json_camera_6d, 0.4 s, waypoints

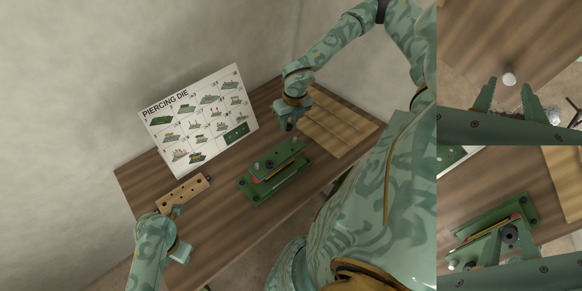R 240 -67 787, 11 60 80, 94 -33 12, 27. L -114 316 670, 12 60 79, 90 27 -35, 40. Base. Camera 779, -12 -60 -79
{"right": {"position": [0.240, -0.067, 0.787], "rotation": [-0.335, -0.731, 0.595, 0.936, -0.333, 0.118], "gripper": 0.027}, "left": {"position": [-0.114, 0.316, 0.670], "rotation": [0.425, -0.750, 0.507, 0.897, 0.274, -0.346], "gripper": 0.040}, "base": [0.000, 0.000, 0.000]}

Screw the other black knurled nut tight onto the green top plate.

{"right": {"position": [0.251, -0.011, 0.759], "rotation": [-0.335, -0.726, 0.601, 0.935, -0.334, 0.118], "gripper": 0.000}, "left": {"position": [-0.114, 0.316, 0.670], "rotation": [0.425, -0.750, 0.507, 0.897, 0.274, -0.346], "gripper": 0.040}, "base": [0.000, 0.000, 0.000]}
